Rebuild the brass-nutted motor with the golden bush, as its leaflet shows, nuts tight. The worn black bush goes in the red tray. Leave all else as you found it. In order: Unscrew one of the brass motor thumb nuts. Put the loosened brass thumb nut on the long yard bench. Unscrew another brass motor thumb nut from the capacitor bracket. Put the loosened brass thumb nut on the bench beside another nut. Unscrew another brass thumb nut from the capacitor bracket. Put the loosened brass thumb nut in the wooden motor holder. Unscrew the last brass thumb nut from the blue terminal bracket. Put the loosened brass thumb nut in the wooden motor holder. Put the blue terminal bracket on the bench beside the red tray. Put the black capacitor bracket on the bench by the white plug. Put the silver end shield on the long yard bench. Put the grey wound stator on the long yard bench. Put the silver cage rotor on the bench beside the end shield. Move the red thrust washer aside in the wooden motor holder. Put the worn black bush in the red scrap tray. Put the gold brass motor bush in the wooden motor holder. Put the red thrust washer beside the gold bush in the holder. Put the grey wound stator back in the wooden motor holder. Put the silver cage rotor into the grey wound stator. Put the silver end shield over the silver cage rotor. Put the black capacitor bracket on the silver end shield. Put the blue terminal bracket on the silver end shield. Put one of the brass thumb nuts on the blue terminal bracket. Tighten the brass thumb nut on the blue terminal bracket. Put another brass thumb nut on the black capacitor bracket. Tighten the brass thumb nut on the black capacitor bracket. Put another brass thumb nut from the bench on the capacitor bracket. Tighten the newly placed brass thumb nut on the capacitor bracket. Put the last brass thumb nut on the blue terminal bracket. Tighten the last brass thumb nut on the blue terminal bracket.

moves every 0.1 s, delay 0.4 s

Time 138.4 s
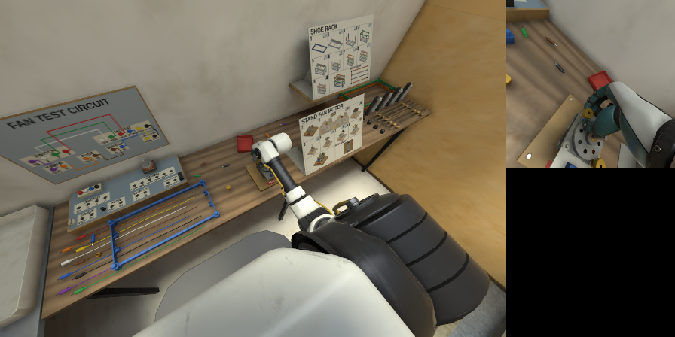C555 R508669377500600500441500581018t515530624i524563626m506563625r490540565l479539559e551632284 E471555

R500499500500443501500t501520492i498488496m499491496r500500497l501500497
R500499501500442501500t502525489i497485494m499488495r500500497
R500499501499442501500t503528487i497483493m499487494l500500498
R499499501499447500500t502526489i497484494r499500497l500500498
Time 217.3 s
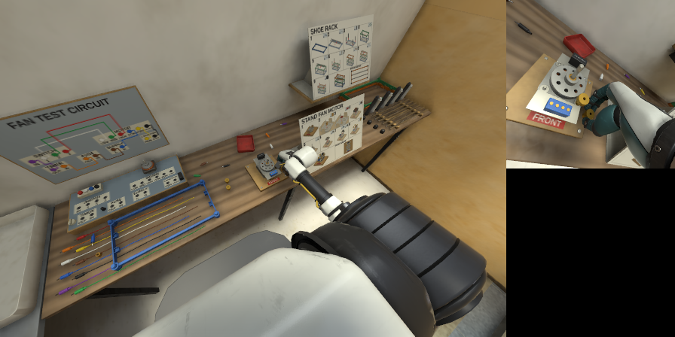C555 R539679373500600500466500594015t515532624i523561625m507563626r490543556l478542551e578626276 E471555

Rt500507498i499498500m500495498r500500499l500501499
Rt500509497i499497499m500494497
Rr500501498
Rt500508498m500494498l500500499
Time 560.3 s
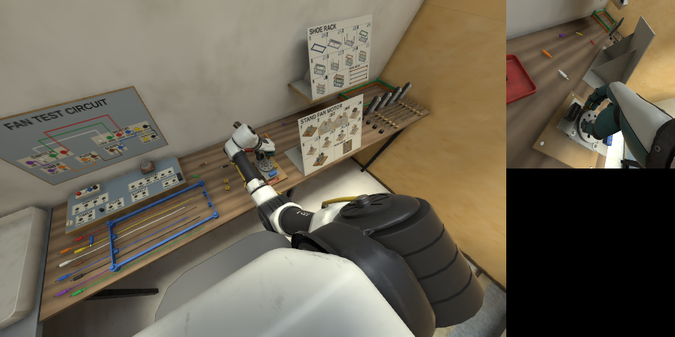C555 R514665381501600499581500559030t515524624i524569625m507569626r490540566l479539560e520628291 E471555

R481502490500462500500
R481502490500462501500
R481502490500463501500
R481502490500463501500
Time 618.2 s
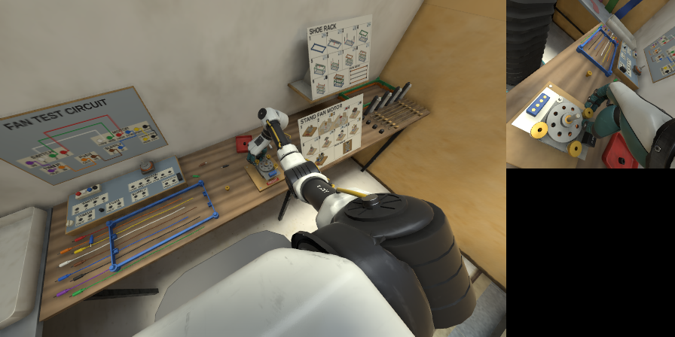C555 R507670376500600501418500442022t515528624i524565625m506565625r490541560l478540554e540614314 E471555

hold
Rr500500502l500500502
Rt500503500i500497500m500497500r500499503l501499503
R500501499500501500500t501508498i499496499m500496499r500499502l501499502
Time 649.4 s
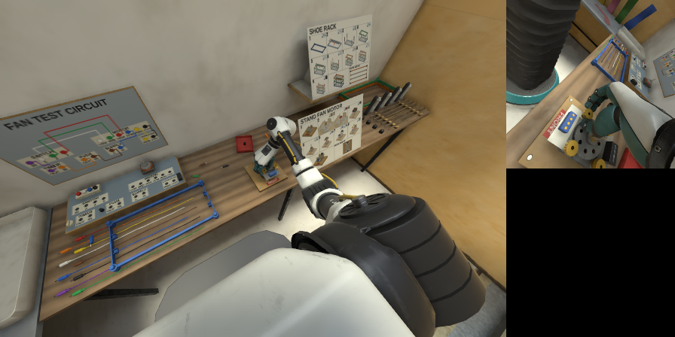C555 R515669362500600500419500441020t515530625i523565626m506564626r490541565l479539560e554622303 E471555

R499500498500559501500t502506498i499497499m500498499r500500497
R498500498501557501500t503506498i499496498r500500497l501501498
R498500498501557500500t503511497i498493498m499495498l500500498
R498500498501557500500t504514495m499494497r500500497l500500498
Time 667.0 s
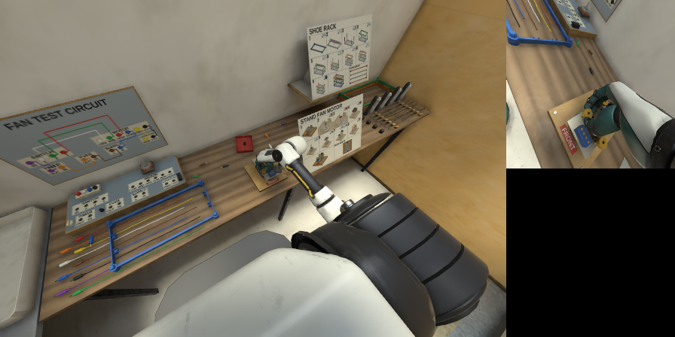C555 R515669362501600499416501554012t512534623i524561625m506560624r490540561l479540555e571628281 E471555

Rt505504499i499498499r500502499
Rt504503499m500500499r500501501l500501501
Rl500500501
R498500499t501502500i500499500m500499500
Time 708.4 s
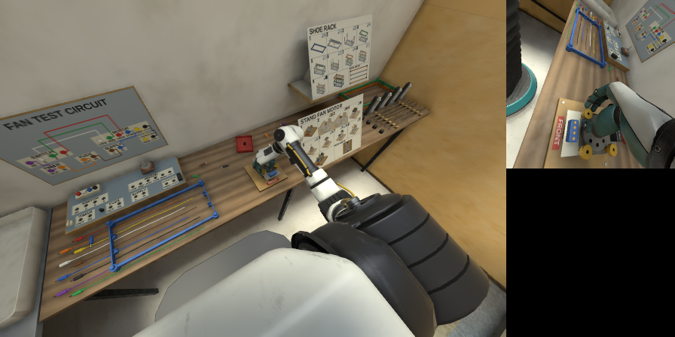C555 R515669361501600500402501482023t515527625i524566625m506566625r491540562l478539558e566624295 E471555

R499501499500508500500i500495500m500495500
R500502499500528500500t501507498i499497499m500497499r500501499
R500502499501547499500t502517494i498493497m499494496r500500497l501501498
R500501498501555500500t503520493i498492497m499492496
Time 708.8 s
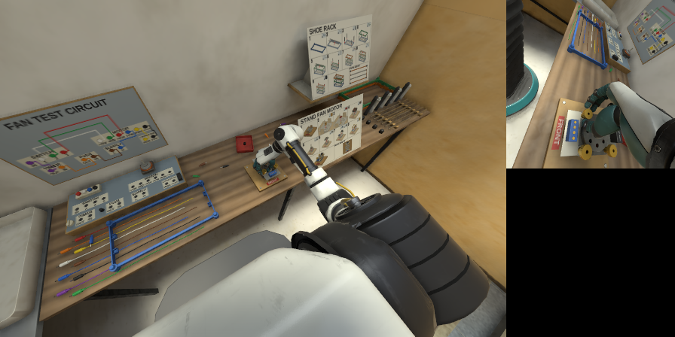C555 R515669362501600500402501482017t515531625i524563626m506563626r490540566l478539559e565624295 E471555

R499501498501556500500i498491497m499490496r500500497l501501497
R498500499501557500500t505525490i498488496m500486494r500500497
R498500500501557500500t506526489i498487495m500485493r500500497l500500498
R498500500501547500500m500486494r500500497l500500498
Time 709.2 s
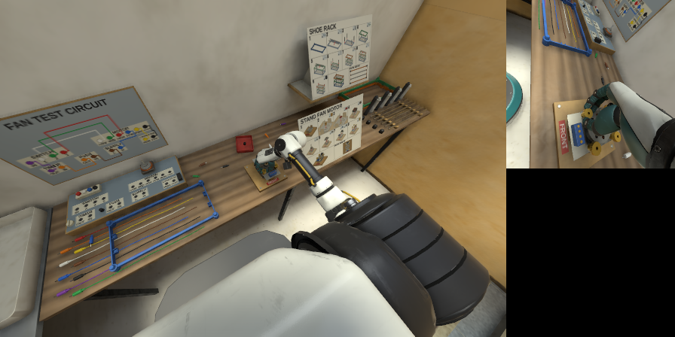C555 R515669362502600500403502525014t513533624i524562625m506563625r490540564l479540558e570625288 E471555

R499500500501526499500t508523491i498490496m499487494l500500498
Rt510521492i498491497r500501497l500501498
R500500500500502499500t510519493i498493498m499488495l500501498
Rt510517494m499489495r500501498l500501498
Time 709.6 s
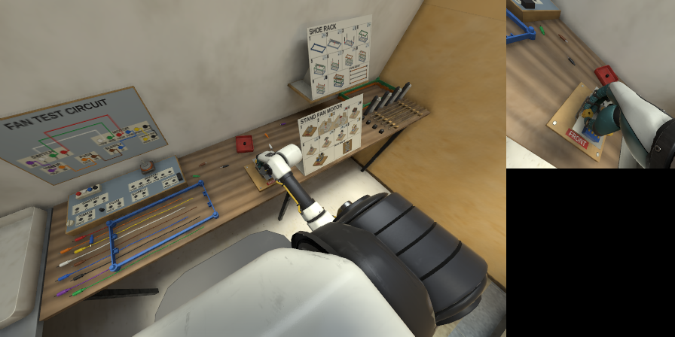C555 R515669361500600499447501585011t511535623i524560624m507562625r490540561l479540555e564633272 E471555

Rt509516495i497493498m500490496r500501498l500501498
R499500500t507512496i498494498m500492497r500501499
R499499500t502505499i499498499m500497499l500500501
R499498500500497500500t499500500i501501500m500501500r500499501
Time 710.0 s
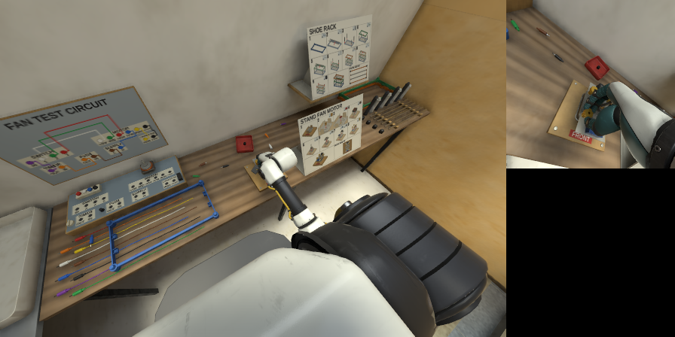C555 R515669361500600499460501592011t512535623i525560625m506562625r490541558l478541553e557635268 E471555

R499497500500480500500t499498500i501503500m500503500
R500497500500461500500t499497500i500504500m500504500
R500499500500449500500
R500500500500446501500i500501500m500501500
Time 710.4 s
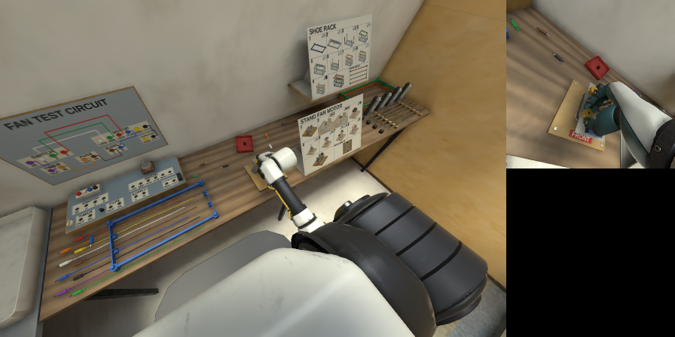C555 R515669361500600499459501591014t512533624i525561625m506563625r490541557l478542552e557635268 E471555

R499501500499444501500t501498500i500501500r500500503l501499502
R500502500499443501500t502497500i499501500r500500504l500499503
R499503500499446501500t503497500r500499504l500500503
R499502500500463502500r500500502l501499504
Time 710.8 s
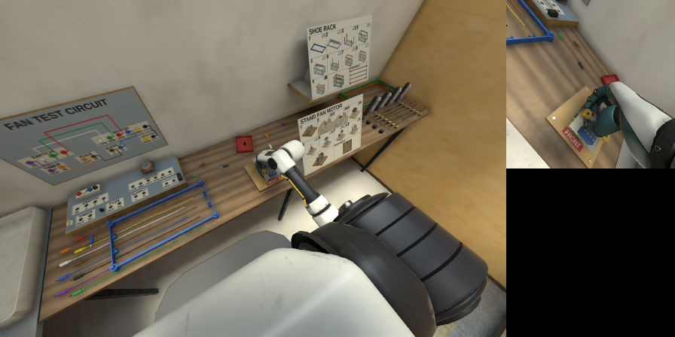C555 R515668362502600500419501559020t511530624i525565625m506567625r490540558l478542553e568631276 E471555

R498501499500483501500r500500502
Rr500500502l501499503
Rr500500502
R499501500499500500500r500500502
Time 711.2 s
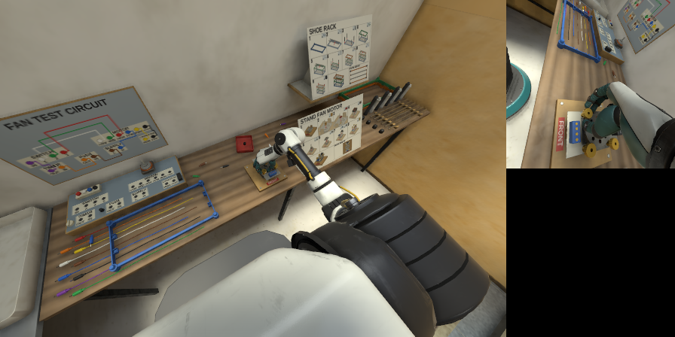C555 R515669362501600501401501490024t514528624i524566625m506566625r490540562l478541556e568624292 E471555

R499501500r500500502
hold
Rt501504501i500497501m500495500
R500501499500501500500
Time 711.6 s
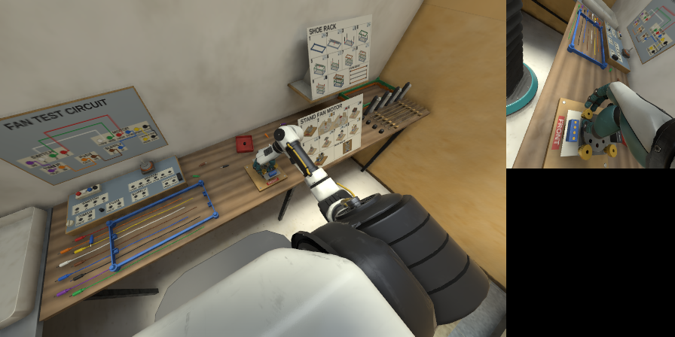C555 R515669362501600501402501482024t514527624i524566625m506566625r490540564l479540559e566624295 E471555

R500501499500512500500t501504500i500495500m500495500
R500501499500532499500t500505499m500497499
R500501499501549499500t501513496i499493498m500494497r500501498l500500498
R499501498501555500500t502520493i498490496m500490495r500500497
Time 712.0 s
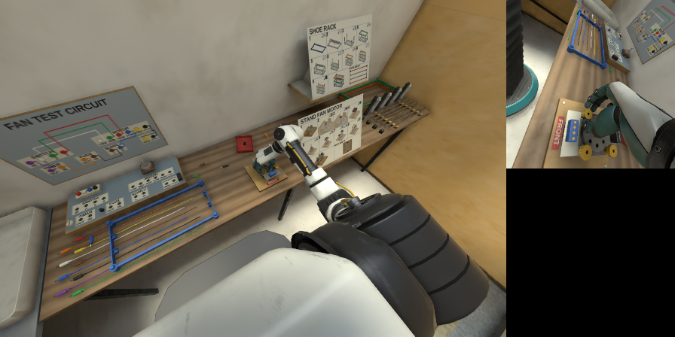C555 R515669362500600500402500482021t515529625i524565626m506564625r490540566l479540559e565624295 E471555

R499500498501557500500t503523491i498488496m499486494l501500497
R498500499501557500500t506523491i498488496m499486494r500500497
R499500500501556500500r500500497l501500498
R499500500501543500500t510521492i497490496r500500497l500500498
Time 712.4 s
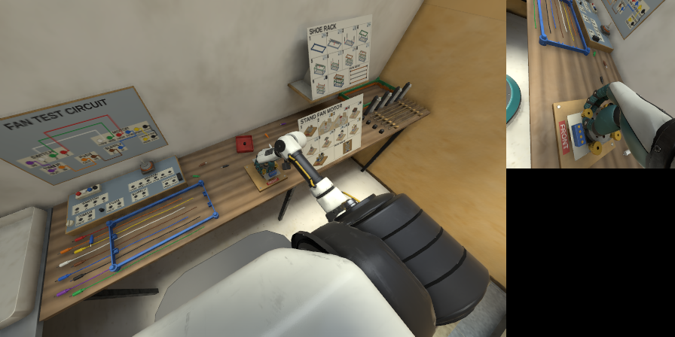C555 R515669362501600499404501528013t514533624i524561625m506562625r490540565l479540558e571625288 E471555

R500499500501523499500t511519493i497493497m500488495r500500497l500500498
R500500501t512515495i498494498m500490496l500500498
Rt512512496i498496498m500491496r500501497l500501498
Rt512511497m500492497l500501498
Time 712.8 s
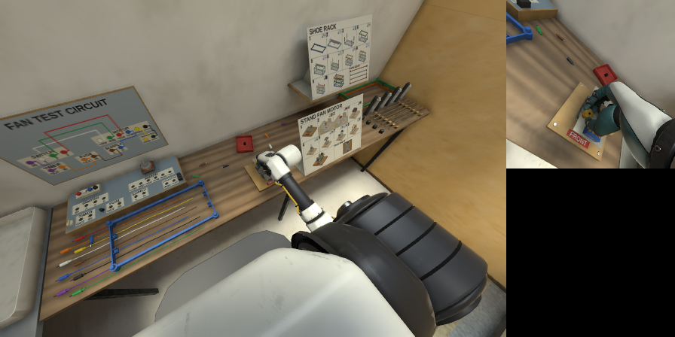C555 R515669361499600499449500586011t509535623i525559625m506562625r490540561l479540556e563633271 E471555

R500500500t508507498i498497499m500495498r500500499l500500499
Rt500503500i500497500m500499500r500499501l500499501
Rt497499500i501499500m500502501
Rt498497499i501501499m500504500
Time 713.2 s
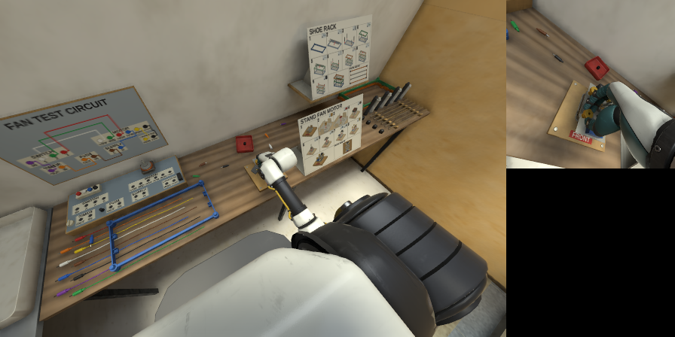C555 R515669361500600500460500592013t511534623i524561625m506562625r491540558l479540553e557635268 E471555

Rt500495499i500504499m500506499r500500501
Rt503493500i499507499m500507499r500500502l500500503
Rt504495501i499506500m500503500r499501505l500500504
Rt504497501i499503501
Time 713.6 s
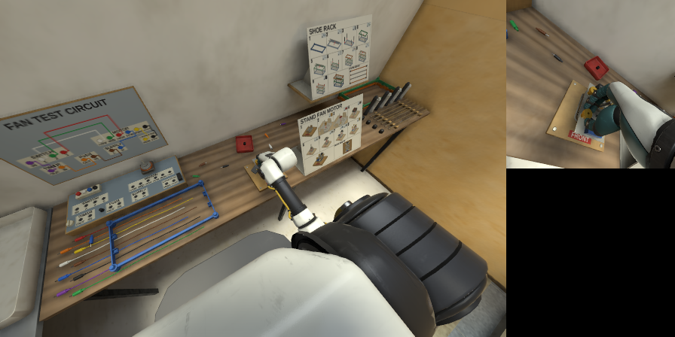C555 R515669361500600500460500592015t510532624i525562626m507563626r491539558l479540553e557635268 E471555

R499500500l501500503
R499496500r500500502l500500502
R499491500r500500502
R500488499t501500500r500500502l500500501
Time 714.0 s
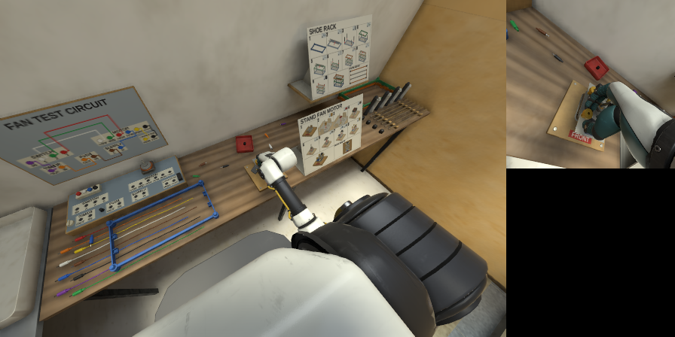C555 R515669361500600500460500592028t513526624i524568625m507569625r490540562l478540557e557635268 E471555

R499489499
R499493499
hold
hold
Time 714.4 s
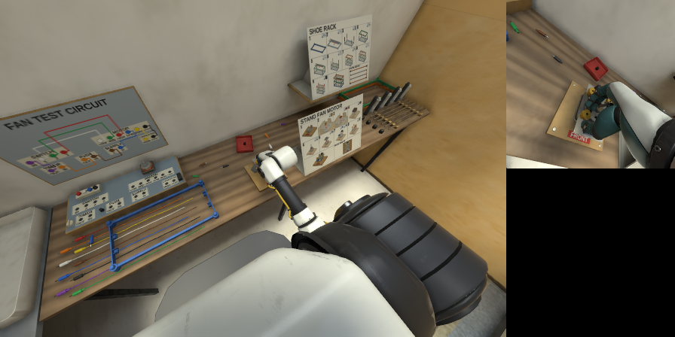C555 R515666361500600500460500592028t514525624i524568625m507568625r490540565l478540559e557635268 E471555

hold
R500496500t500493500i500508500m500508500
R500489500t500492500
R502478497
R505468494
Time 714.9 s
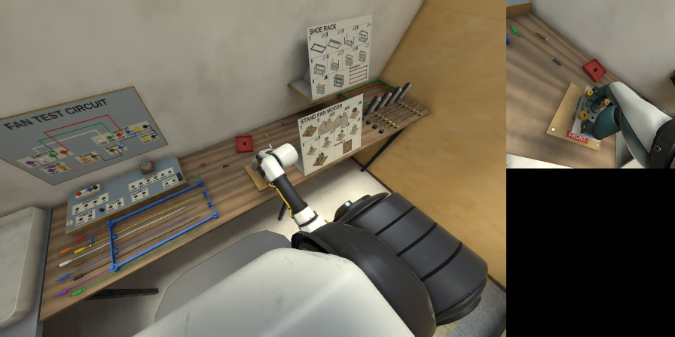C555 R515664361500600500460500592028t515525624i524568625m507568625r490540566l478539559e557635269 E471555

R509460491
R512456490
R512458489
R510462490
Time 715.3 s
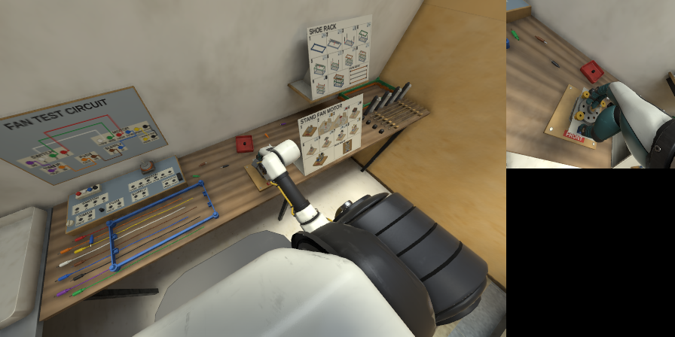C555 R516658361500600500460500592043t515518624i524576626m507576625r490540566l478539559e559635270 E471555

R507473492
R504483495
R501493498
hold
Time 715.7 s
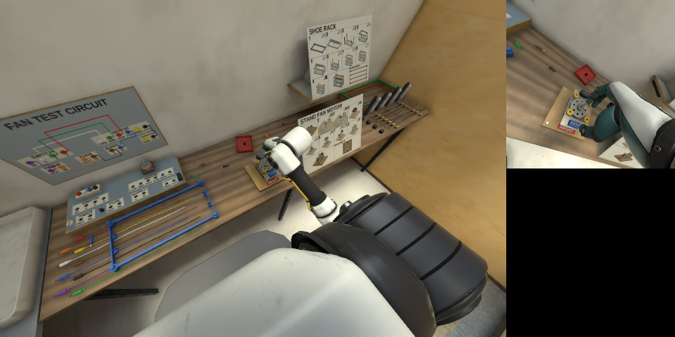C555 R520641357500600500460500592044t515517624i524576625m507576625r490540566l478539559e571629276 E471555

hold
hold
hold
hold
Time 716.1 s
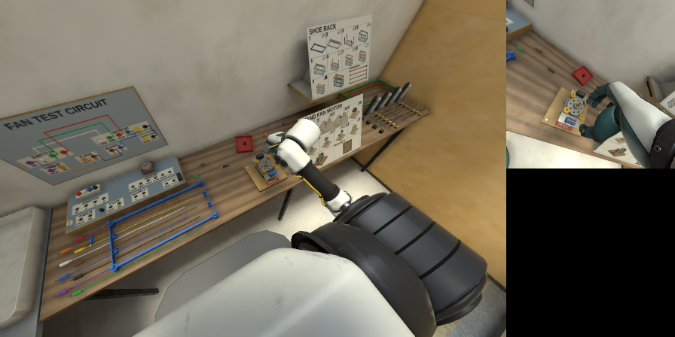C555 R522634355500600500460500592044t515517624i524576625m507576625r490540566l478539559e580623280 E471555

hold
hold
hold
hold
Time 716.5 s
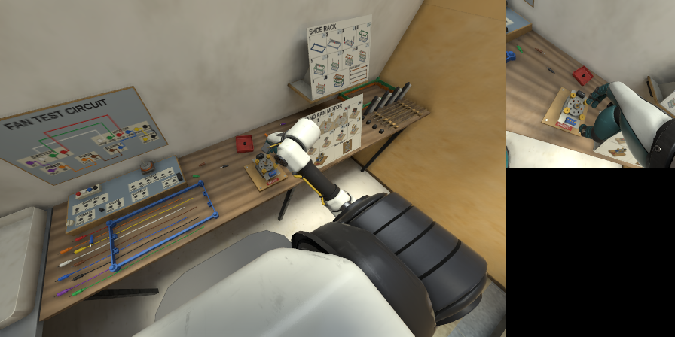C555 R522634355500600500460500592044t515517624i524576625m507576625r490540566l478539559e580623280 E471555

hold
hold
hold
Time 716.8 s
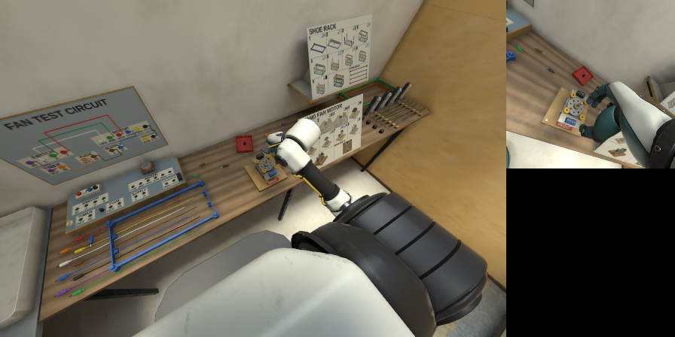C555 R522634355500600500460500592044t515517624i524576625m507576625r490540566l478539559e580623280 E471555

hold
hold
hold
hold
hold
hold
hold
hold
R499500499
done
